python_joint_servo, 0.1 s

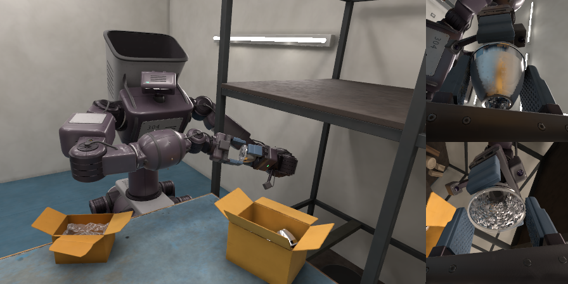R joints 104 50 -69 121 26 -35 -62, 645 116 269, 43 86 -26, -39 44 81, 67. L joints 63 48 -18 93 -23 79 -124, 654 144 262, -43 -86 27, 67 -10 74, 63. Torso joints 108. Camera 1359 -552 633, -75 57 -32, 59 81 5
right.servo_j([1.814, 0.870, -1.197, 2.104, 0.456, -0.605, -1.086])
right.gripper.move(0.067)
left.servo_j([1.102, 0.846, -0.318, 1.630, -0.400, 1.380, -2.173])
left.gripper.move(0.063)
torso.move(0.108)

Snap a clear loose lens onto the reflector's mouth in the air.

right.servo_j([1.816, 0.845, -1.200, 2.077, 0.449, -0.603, -1.088])
right.gripper.move(0.058)
left.servo_j([1.105, 0.838, -0.325, 1.653, -0.408, 1.356, -2.166])
left.gripper.move(0.057)
